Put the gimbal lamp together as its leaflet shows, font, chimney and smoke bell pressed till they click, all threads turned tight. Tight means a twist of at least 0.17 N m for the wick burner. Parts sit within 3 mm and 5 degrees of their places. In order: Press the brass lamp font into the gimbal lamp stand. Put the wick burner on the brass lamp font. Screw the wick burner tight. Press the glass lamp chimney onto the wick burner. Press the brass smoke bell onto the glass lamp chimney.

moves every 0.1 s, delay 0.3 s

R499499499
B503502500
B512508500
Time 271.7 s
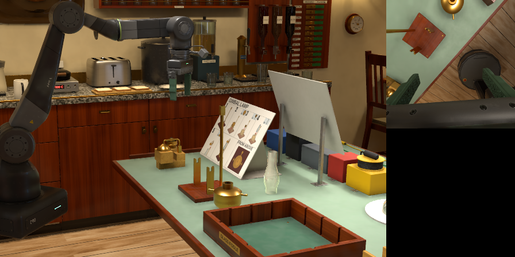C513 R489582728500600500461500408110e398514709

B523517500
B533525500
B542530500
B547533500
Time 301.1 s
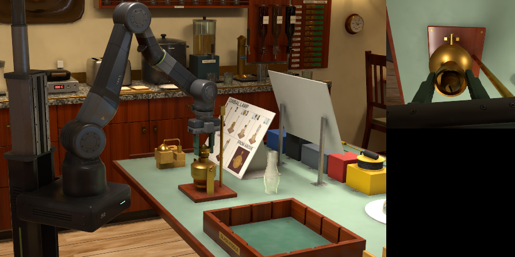C513 R510639754500600500598500520051e448515731

R500501499500556500500
R500501499500556500500
R500501499500555500500
R500501499500555500500
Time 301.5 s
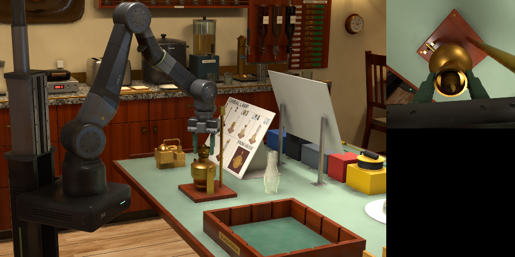C513 R510639754500600500581500442051e448515731

R500501499500555500500
R500501499500555500500
R500501499500555500500
R500500499500555500500
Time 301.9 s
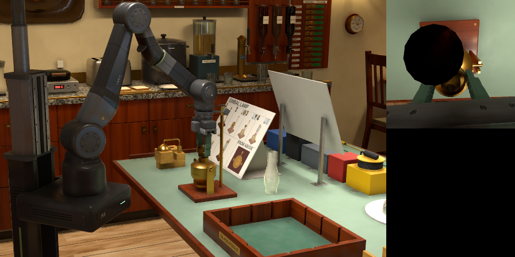C513 R510639754500600500523500403051e448515731

R500500499500555500500
R500500499500555500500
R500500499500555500500
R500500499500555500500
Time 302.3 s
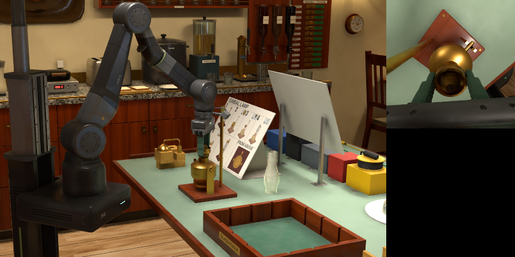C513 R510639754500600500436500423051e448515731

R500500499500554500500
R500500499500553500500
R500500499500546500500
R500500499500537500500
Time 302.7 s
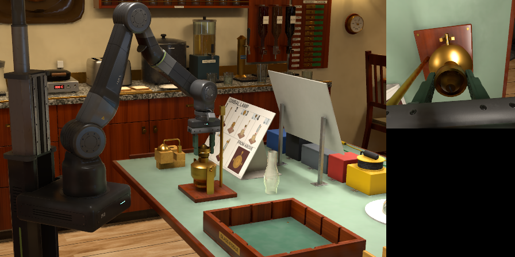C513 R510639754500600500400500494051e448515731

R500500499500521500500
R500500499500507500500
hold
hold
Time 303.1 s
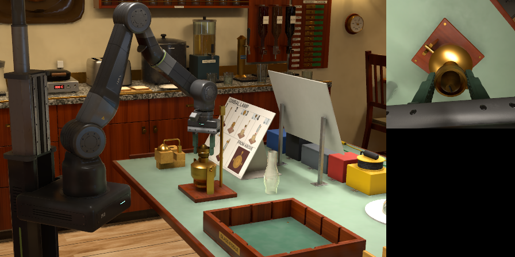C513 R510639754500600500411500545051e448515731

R500500499500500500510
R500500499500500500509
hold
R500500499500499500500
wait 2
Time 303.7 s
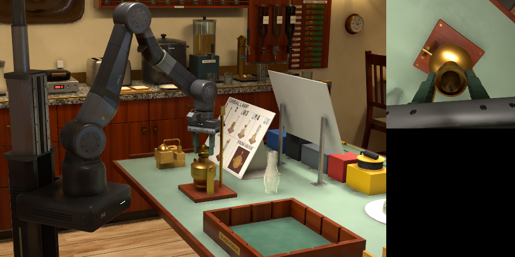C513 R510639754500600500412500548051e448515731

R499499499500492500500
R499500499500478500500
R499500499500464500500
R499499500500453500500
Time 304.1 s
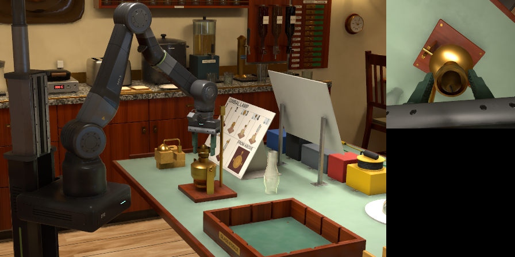C513 R510639754500600500411500546060e448515731

R499499500500448500500
R499499499501446500500
R499500499501446500500
R499500499500446500500
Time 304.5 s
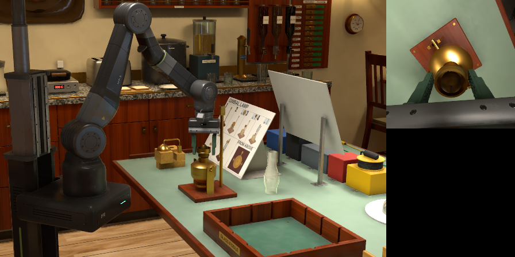C513 R510639754500600499402500480060e448515731

R499500499500445500500
R500499499500445500500
R500499499500446500500
R499499500500446500500
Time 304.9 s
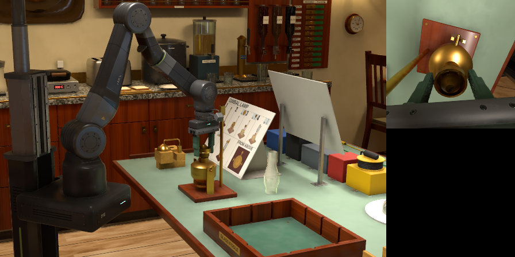C513 R510639754500600500439500420060e448515731

R499500500500445500500
R499499499500445500500
R499499499500446500500
R499499499500446500500
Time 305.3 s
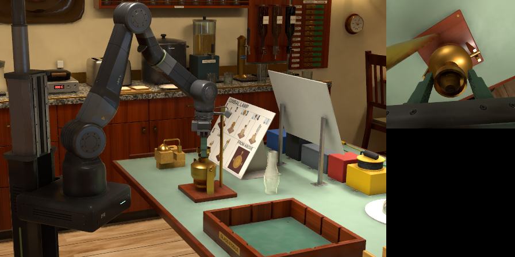C513 R510639754500600500517500401060e448515731

R500500499500445500500
R500500499500445500500
R499500500500446500500
R499499500500446500500
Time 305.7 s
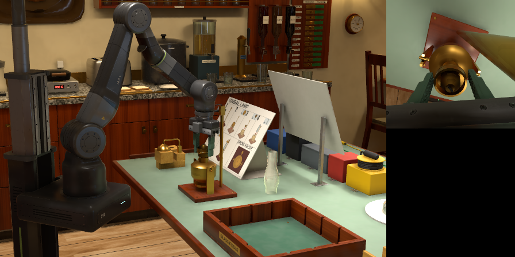C513 R510639754500600500584500445060e448515731

R499499499500445500500
R499499499501445500500
R499500499501446500500
R500500499500446500500
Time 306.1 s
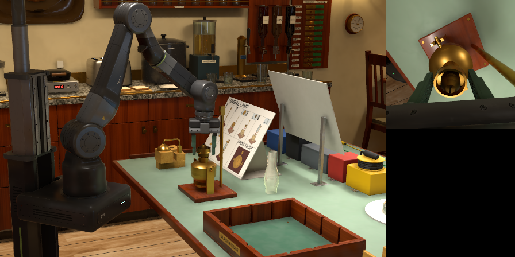C513 R510639754499600500597501524060e448515731

R500499499500450499500
R499499500500458500500
R499499499500471500500
R500500499500487500500
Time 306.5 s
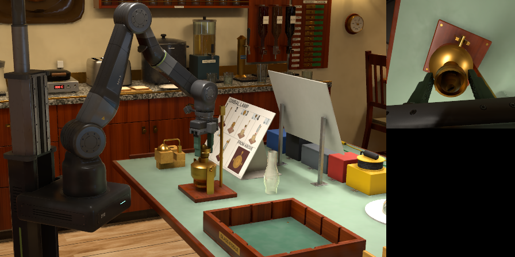C513 R510639754499600500550501587060e448515731

hold
hold
R499499500501500500460
R499499500501500500460
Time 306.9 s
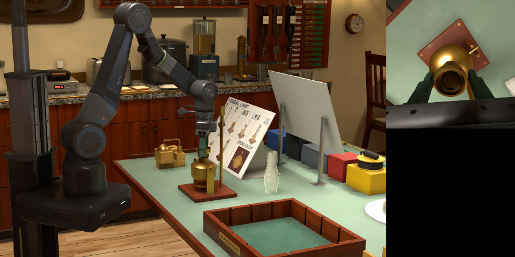C513 R510639754500600499517501599060e449515731

R499499499500500500460
hold
R499500499500500500460
R499500499500500500490
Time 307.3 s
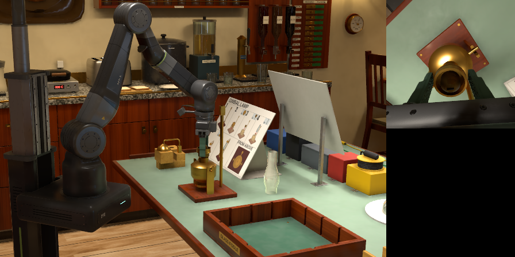C513 R510639754500600500517500599052e448515731

R499500499500508500490
R499500499500522500490
R499500499500536500500
R499500499500547500500
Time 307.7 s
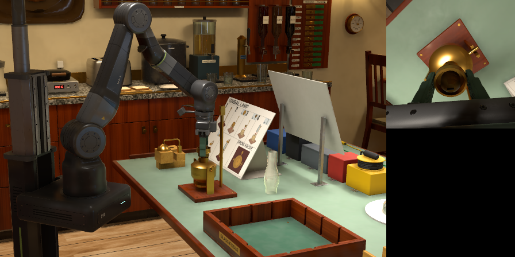C513 R510639754500600500521500598051e448515731

R499500499500552500500
R499500499499554500500
R499499499499555500500
R499499499500555500500
